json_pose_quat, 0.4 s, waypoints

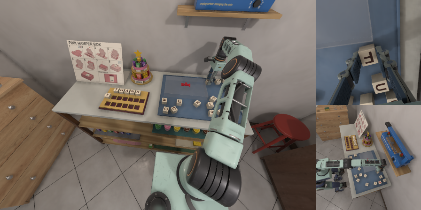R 696 -181 864, 0 0 -100, 99 12 0, 33. Base. Camera -7 144 1431, 59 7 -81, 12 -99 0
{"arm": {"position": [0.696, -0.181, 0.864], "rotation": [0.002, -0.664, -0.748, 0.001], "gripper": 0.033}, "base": [0.000, 0.000, 0.000]}

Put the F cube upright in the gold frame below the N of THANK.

{"arm": {"position": [0.694, -0.176, 0.910], "rotation": [0.001, -0.657, -0.754, 0.001], "gripper": 0.027}}
